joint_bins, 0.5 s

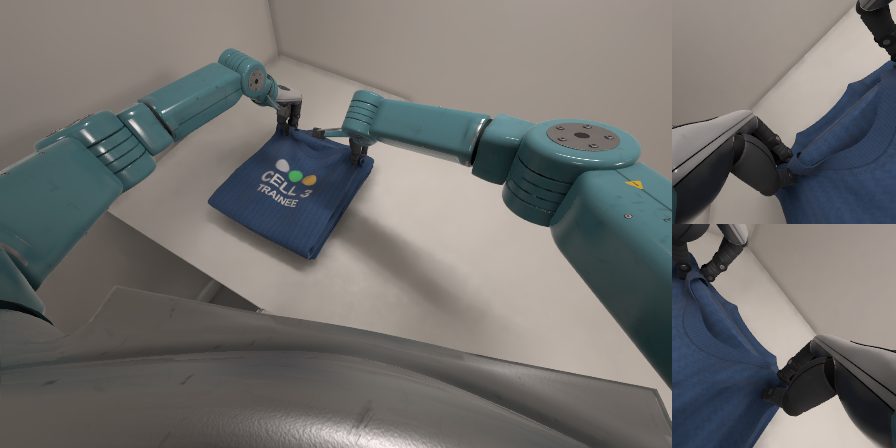R joints 79 -3 -100 57 45 -64 80, 586 34 73, -5 0 -100, 100 -7 -5, 1, tips 24 28 124, 21 47 125, 5 41 122. L joints 66 28 -64 56 58 -49 6, 652 226 74, -4 2 -100, -94 33 5, 2, tips 8 -28 123, 21 -43 123, 3 -48 126. Torso joints 330. Base. Camera 123 11 586, 45 8 -89, 18 -98 0

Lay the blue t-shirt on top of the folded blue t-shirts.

118 124 140 112 120 132 115 0 128 128 128 128 128 128 128 128 128 129 118 129 108 133 134 116 0 128 128 128 128 128 128 128 128 128 128 128 128 128
